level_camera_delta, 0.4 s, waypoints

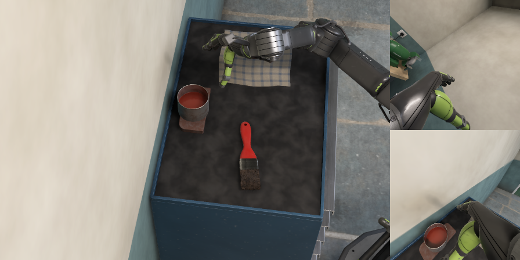R 22 1343 1162, -48 87 -14, -29 0 96, 96, tips 15 -22 117, 21 115 120, 4 116 120, -12 117 116, -28 114 95. L 348 1227 575, -91 -17 38, 36 14 92, 96, tips 15 12 123, 21 -106 124, 4 -106 125, -13 -107 122, -28 -104 102. Camera 1530, -2 82 58, 100 2 0

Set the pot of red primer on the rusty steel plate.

done
